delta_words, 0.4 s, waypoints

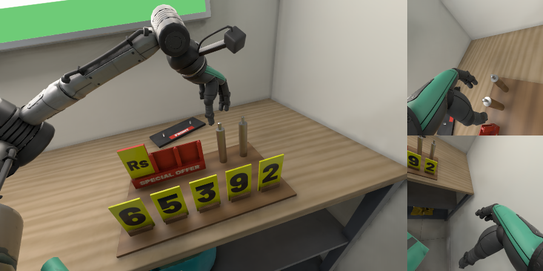R 313 84 -131, 0 100 0, 33 0 94, 96, tips 15 -12 123, 21 106 124, 4 106 125, -13 107 122, -28 104 102. L 13 180 389, 1 100 1, -48 1 -88, 66, tips 15 -6 124, 23 -88 126, 6 -87 125, -10 -40 66, -21 -39 60. Base. Head 30 18. Camera 358, -8 53 84, 99 14 0

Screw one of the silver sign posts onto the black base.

R right 0 L right 1 down 36 near 4 tipaway 0 close 30t500484500i500516500m500518500r500500500l501500500 B500500500
